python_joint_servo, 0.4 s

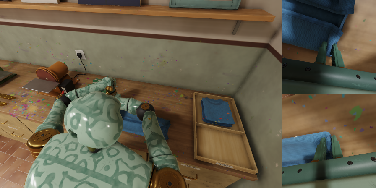R joints 104 -23 -93 69 -126 112 -125, 398 180 15, 0 -8 -100, -1 100 -8, 14. L joints 87 38 -70 96 129 -124 -81, 526 177 17, -9 -10 -99, -1 100 -10, 13. Torso joints 219. Base. Camera -14 -197 738, 69 23 -68, 30 -95 -1
right.servo_j([1.810, -0.406, -1.622, 1.204, -2.193, 1.963, -2.188])
right.gripper.move(0.014)
left.servo_j([1.526, 0.667, -1.219, 1.684, 2.251, -2.157, -1.409])
left.gripper.move(0.013)
torso.move(0.219)
base.move(0.000, 0.000, 0.000)

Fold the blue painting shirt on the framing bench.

right.servo_j([1.806, -0.387, -1.623, 1.234, -2.195, 1.960, -2.176])
right.gripper.move(0.008)
left.servo_j([1.529, 0.657, -1.223, 1.683, 2.251, -2.155, -1.400])
left.gripper.move(0.002)
